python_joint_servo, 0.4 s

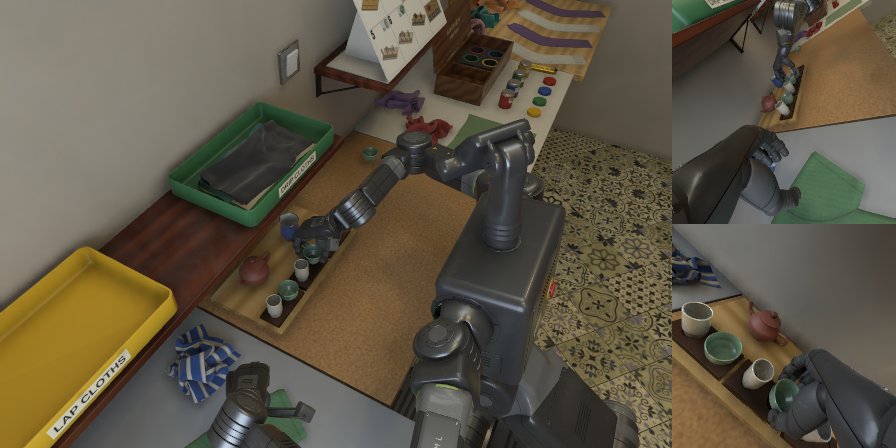R joints 87 25 -82 116 42 -90 79, 484 -6 64, 3 1 -100, 99 16 3, 42, tips 15 19 124, 21 74 126, 4 78 126, -13 72 122, -27 73 109. L joints 70 108 -63 117 132 -56 -57, 349 393 124, 6 -8 -99, -56 82 -10, 46, tips 15 -16 124, 21 -77 125, 4 -78 125, -13 -78 122, -28 -80 109. Torso joints 176. Base. Camera 13 690 1047, 35 -60 -72, -87 -49 0
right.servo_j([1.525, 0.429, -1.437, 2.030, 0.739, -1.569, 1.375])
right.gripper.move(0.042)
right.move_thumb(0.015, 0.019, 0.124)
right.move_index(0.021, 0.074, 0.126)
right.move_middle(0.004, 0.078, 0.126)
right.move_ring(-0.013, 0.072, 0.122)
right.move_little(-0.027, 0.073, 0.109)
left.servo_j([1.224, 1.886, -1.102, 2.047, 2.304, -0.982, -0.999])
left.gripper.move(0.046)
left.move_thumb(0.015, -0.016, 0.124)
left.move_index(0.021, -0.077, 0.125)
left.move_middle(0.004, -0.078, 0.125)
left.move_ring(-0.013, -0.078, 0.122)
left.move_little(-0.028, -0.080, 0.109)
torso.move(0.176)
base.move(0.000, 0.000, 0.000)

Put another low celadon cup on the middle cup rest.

right.servo_j([1.521, 0.430, -1.439, 2.031, 0.733, -1.566, 1.377])
right.gripper.move(0.027)
right.move_thumb(0.015, 0.023, 0.124)
right.move_index(0.020, 0.073, 0.125)
right.move_middle(0.005, 0.076, 0.125)
right.move_ring(-0.013, 0.071, 0.122)
left.move_thumb(0.015, -0.017, 0.124)
left.move_middle(0.004, -0.077, 0.125)
